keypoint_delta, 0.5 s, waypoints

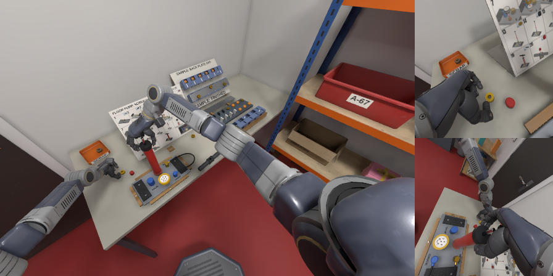R -259 496 412, 0 100 0, -93 0 -36, 49, tips 15 15 125, 24 79 125, 6 79 125, -10 40 66, -21 39 59. L -461 715 413, 29 94 18, 53 0 -84, 20, tips 17 -22 106, 17 -71 107, 7 -43 74, -10 -40 66, -21 -39 60. Base. Camera 1498, 0 74 67, 100 0 0

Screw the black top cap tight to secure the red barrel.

R501500499493501502505500498t500502500i500498500m500498500r500500500l500500500 L500500500498499503503499496t500499500i500500500m500500500r500500499l500500500 B500500500
